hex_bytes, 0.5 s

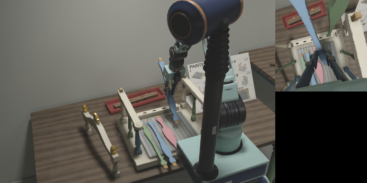R 126 966 1416, -11 96 25, 94 2 34, 25. Base. Camera 1169, -3 56 83, 100 5 0

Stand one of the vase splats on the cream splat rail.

A447F976C7C8C96800FFF800800800
